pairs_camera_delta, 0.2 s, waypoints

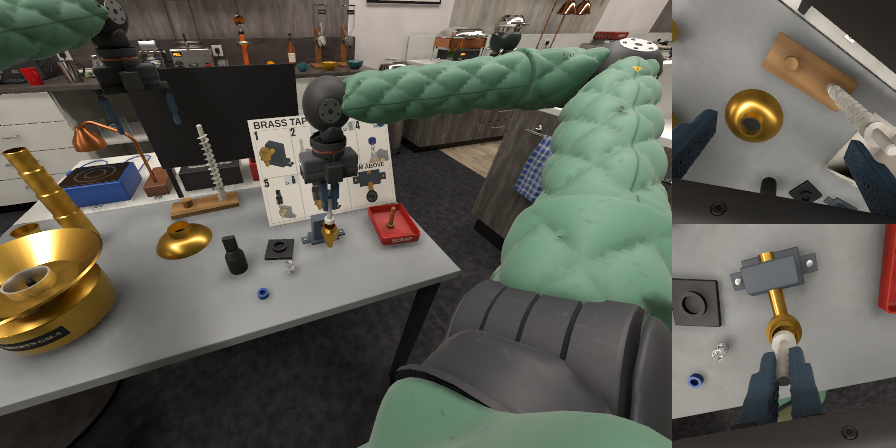R -15 -45 565, 0 78 63, 95 -20 25, 11. L -456 -246 609, 0 78 63, 77 -40 50, 110. Camera 475, 0 -78 -63

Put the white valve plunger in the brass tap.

R: position x=+0 y=+6 z=+4 rotation rx=+0.1 ry=+0.0 rz=+0.0 grip=-11
